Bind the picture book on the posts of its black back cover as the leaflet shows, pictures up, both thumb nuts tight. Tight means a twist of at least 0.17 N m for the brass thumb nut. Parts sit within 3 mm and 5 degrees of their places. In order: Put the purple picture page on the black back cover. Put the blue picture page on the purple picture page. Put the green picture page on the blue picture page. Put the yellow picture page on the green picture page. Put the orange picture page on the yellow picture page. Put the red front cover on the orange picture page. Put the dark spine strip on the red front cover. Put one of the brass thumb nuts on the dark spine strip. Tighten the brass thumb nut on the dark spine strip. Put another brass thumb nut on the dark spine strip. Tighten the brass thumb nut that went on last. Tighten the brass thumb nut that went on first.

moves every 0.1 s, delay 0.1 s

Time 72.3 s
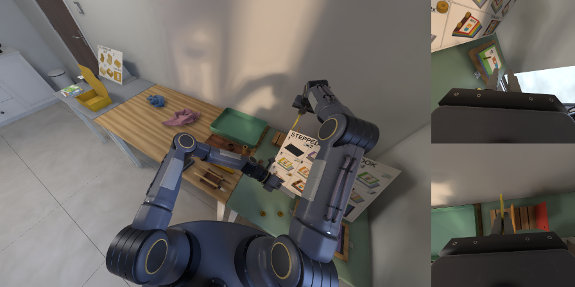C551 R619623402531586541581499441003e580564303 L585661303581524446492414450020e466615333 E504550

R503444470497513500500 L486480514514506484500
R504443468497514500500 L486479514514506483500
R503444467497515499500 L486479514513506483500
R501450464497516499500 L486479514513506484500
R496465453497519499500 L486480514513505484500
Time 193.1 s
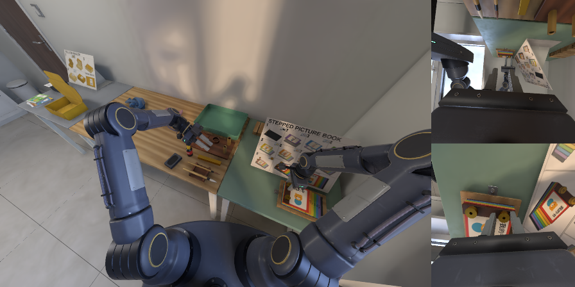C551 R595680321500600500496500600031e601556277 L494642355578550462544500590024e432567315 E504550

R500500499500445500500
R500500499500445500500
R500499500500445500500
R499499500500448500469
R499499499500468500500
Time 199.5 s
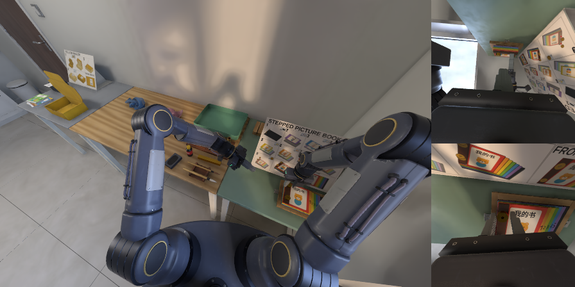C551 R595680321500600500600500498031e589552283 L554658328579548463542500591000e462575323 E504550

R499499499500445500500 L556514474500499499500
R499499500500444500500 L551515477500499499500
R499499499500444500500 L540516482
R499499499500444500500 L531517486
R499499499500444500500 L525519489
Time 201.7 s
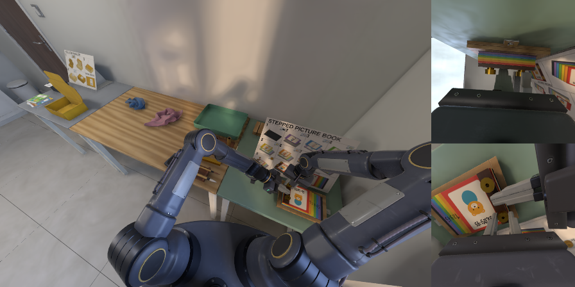C551 R595680321500600500426500567023e605559275 L591679312581546464541500591000e487598324 E504550

hold
L497512498
hold
hold
R500499498500515500500
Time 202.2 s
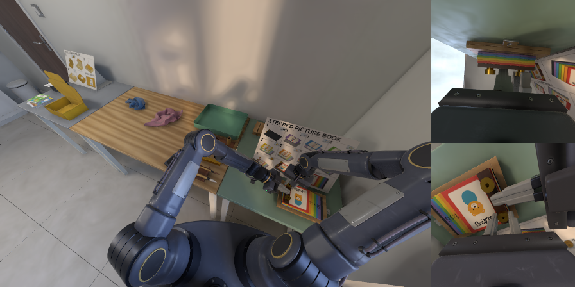C551 R596680322500600500426500567023e605559275 L591679312582545464541500591000e487599325 E504550

R500499498500530500500 L497513498
R499499498500535500500
R499499498500536500500
R499499498499535500500
R499499498499534500500
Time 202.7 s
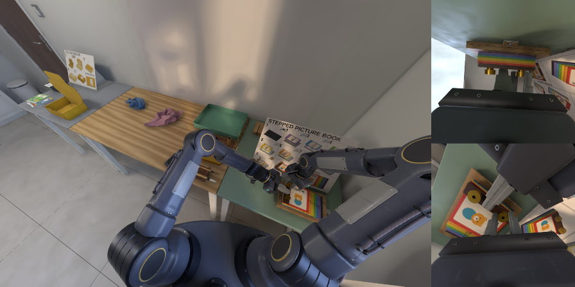C551 R596680321500600500478500597023e601557277 L591679312582544464541500591000e487599325 E504550

R499499498500526500500
R499499498500517500500
R499499499500513500500
R499499499500512500500
R499499499500513500500
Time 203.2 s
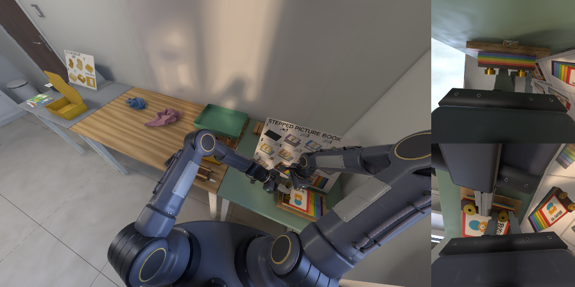C551 R596680321500600500512500599023e599556278 L591679312582544464541500591000e487599325 E504550

R499499499500514500500
R499499499500522500500
R499499499500530500500
R499499499500534500500
R499499499500535500500
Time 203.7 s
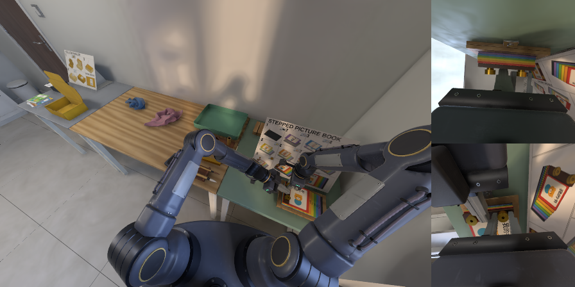C551 R596680321500600500556500583023e596554280 L591679312582544464541500591000e487599325 E504550

R499499499500535500500
R499499499500535500500
R500499499500534500500
R500499499500532500500
R500499499500526500500
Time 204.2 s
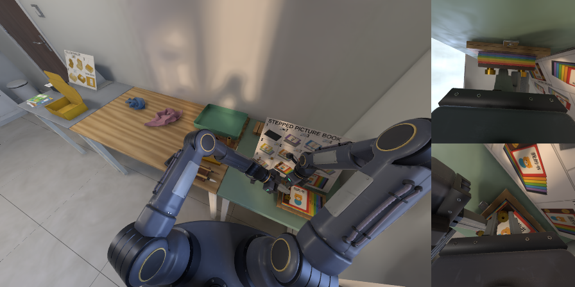C551 R596680321500600500595500532023e591553283 L591679312582544464541500591000e487599325 E504550

R500499499500516500500
R500499499500512500500
R500499499500511500500
R500499499500499500500
hold
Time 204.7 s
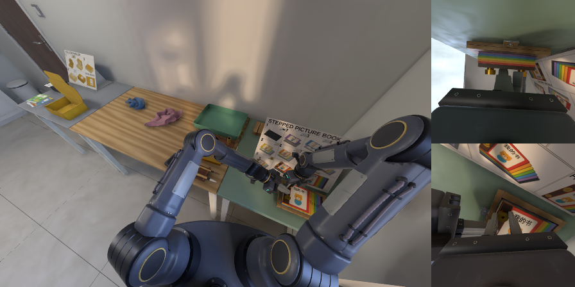C551 R596680321500600500599500514023e590553284 L592679312582544464541500591000e487599325 E504550

hold
hold
hold
R500499500500504500500
R500499500500508500500
R500499500500509500500
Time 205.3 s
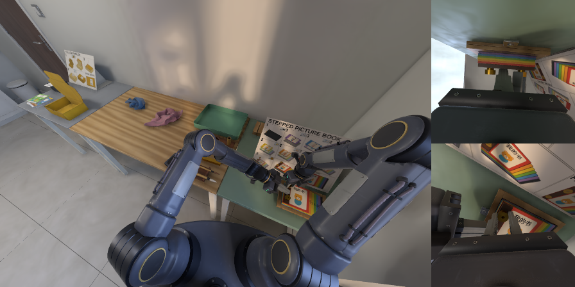C551 R596680321500600500599500511023e589553284 L591679312582544464541500591000e487599325 E504550

R500499500500509500500
R500499500500511500500
R500499499500511500500
R500499499500511500500
R500500499500510500500
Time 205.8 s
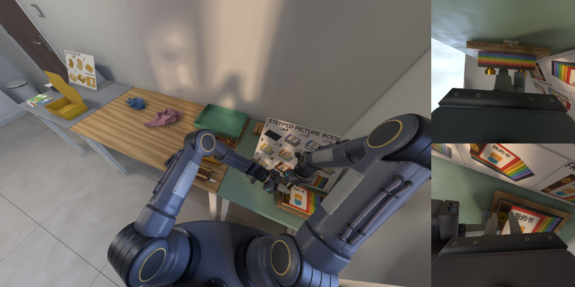C551 R596680321500600500600500494024e588552284 L591679312582544464541500591000e487599325 E504550

R500500500500510500500
R500500500500510500500
R500500499500510499500
R500499499501509500500
R500499499500506500500
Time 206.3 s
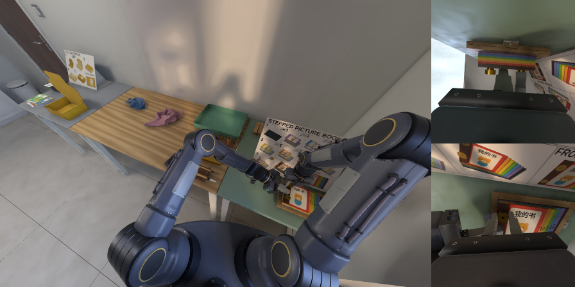C551 R596680321500600500597500477024e587552285 L592679312582544464541500591000e487599325 E504550

hold
hold
R500500500501504500500
R500500500501507500500
R500499499500509500500
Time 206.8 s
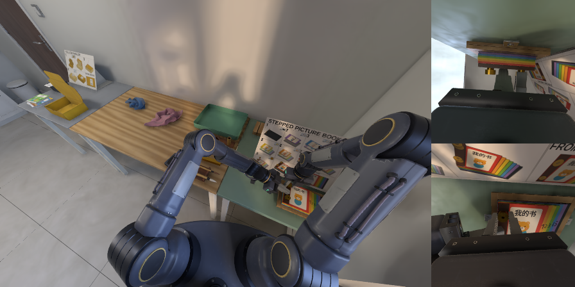C550 R595680321500600500595500470024e586552286 L592679312582544464541500591000e487599325 E504550

R500499499500509500500
R500500499500509500500
R500500500500510500500
R501499500500510500500
R501499500500509500500
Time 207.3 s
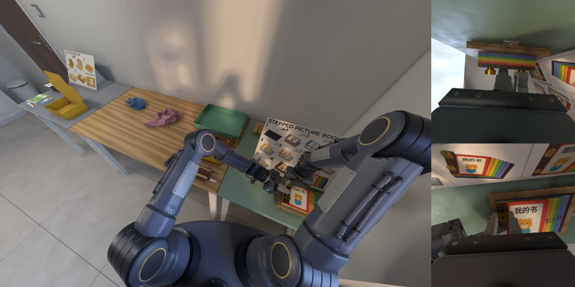C551 R595680321500600500590500456024e585552286 L592679312582544464541500591000e487599325 E504550

R500500499500507500500
hold
hold
R500500499500501499510 L499508499501500502500
R500499499500501499507 L499504499500500501500
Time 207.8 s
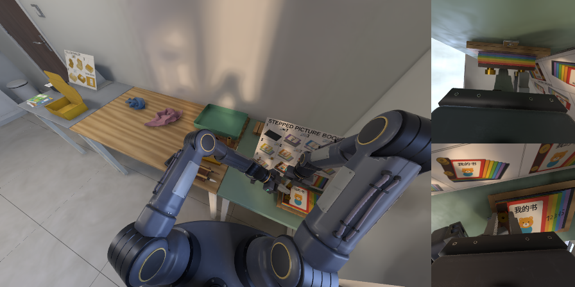C551 R595680321500600500587500451024e584552286 L592679312582544464541500591000e487599325 E504550

R500497499500501500500 L498507498501500502500
R500494499500499500500 L497510498502500504500
R500490499500488500500 L497509497
R499489499500475500500 L497507498
R499486500500463499500 L498505499
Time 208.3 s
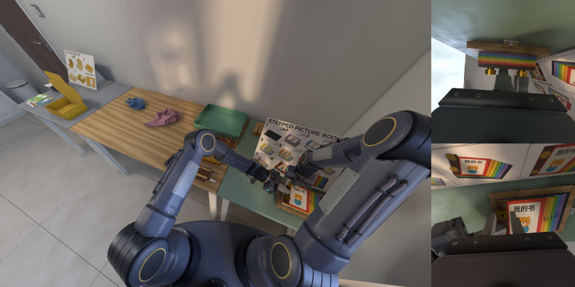C551 R595676321500600500595500469031e585550283 L591679312582545464541500591000e487598325 E504550

R499483499500454499500 L498503499
R497483494500449500500 L498501499
R494485488499447500500 L498500499
R491491483499448499500 L498498499
R489497480500447499500 L498497500
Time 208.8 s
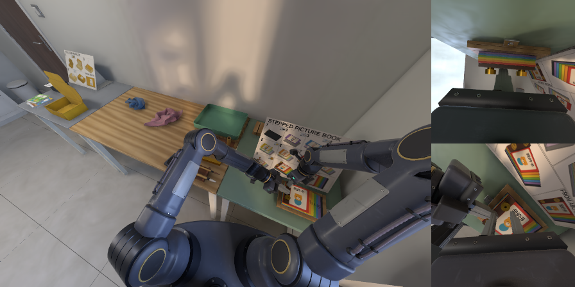C551 R593669317501600500580499560031e589546271 L591678312581547464541500591000e487597324 E504550

R489500480500449500500 L500497502
R490500480500448500500 L501498504
R491501482500448500500 L502499504
R493502486499448500500 L501499504
R495505490499448500500 L501500504
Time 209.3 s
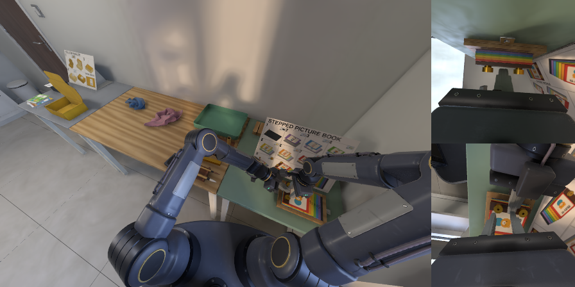C551 R589669307501600500494500600031e591545264 L592678314581547464541500591000e488596323 E504550

R496508494500448500500 L501500503
R498510497500448500500 L500501502
R499511498500451500500
R499511499500458500500 L499501501
R499511499500469500500 L499501500
